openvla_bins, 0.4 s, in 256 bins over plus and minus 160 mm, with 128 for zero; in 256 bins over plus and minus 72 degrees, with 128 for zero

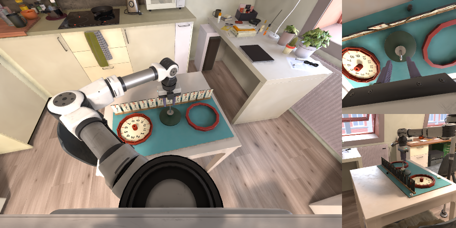R -10 -59 703, 0 60 80, 98 -16 12, 39. Base. Head 0 54. Camera 1427, 0 -59 -81

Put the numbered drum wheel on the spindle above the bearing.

131 155 166 128 128 128 90 128 128 128 128 128
